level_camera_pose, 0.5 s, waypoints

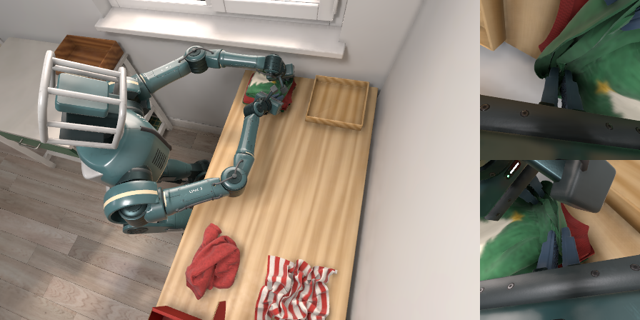R 31 979 756, 50 54 68, 79 4 -62, 8. L 66 980 858, 27 87 41, -96 24 12, 7. Base. Camera 1045, -13 89 43, 99 14 0
R508745439550554568579504438008 L516745464527587541404524512007 B500500500

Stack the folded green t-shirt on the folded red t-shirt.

R509746439549556566578504438005 L517746464527588540404525512005
